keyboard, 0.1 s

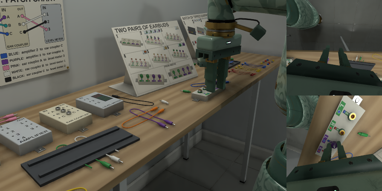R 282 364 1129, 0 100 -2, -100 0 -7, 19. L 176 216 647, 1 100 -1, -77 0 -64, 29. Base. Camera 405, 0 35 94, 100 0 0

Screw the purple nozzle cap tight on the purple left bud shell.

R> e13 x9
